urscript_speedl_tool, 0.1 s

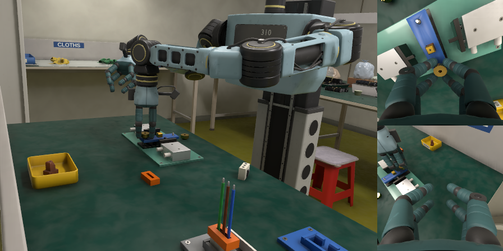R -234 178 1106, -19 59 -78, -97 0 24, 24, tips 19 -20 131, 19 20 131, -19 21 131, -19 -20 131. L -106 269 881, 0 100 0, 13 0 -99, 9, tips 18 12 131, 19 -13 131, -19 -12 131, -19 12 131. Base. Camera 319, 2 27 96, 100 -6 0

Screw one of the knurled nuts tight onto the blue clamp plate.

speedl(in_tool([0.000, 0.000, 0.000, 0.00, 0.00, 0.00]), a=5) # right
rq_move(199) # right
set_thumb([0.000, 0.000, 0.000]) # right
set_index([0.000, 0.000, 0.000]) # right
set_middle([0.000, 0.000, 0.000]) # right
set_ring([0.000, 0.000, 0.000]) # right
speedl(in_tool([0.000, 0.000, 0.000, 0.00, 0.00, 0.00]), a=5) # left
rq_move(236) # left
set_thumb([0.000, 0.000, 0.000]) # left
set_index([0.000, 0.000, 0.000]) # left
set_middle([0.000, 0.000, 0.000]) # left
set_ring([0.000, 0.000, 0.000]) # left
set_base([0.000, 0.000, 0.00])
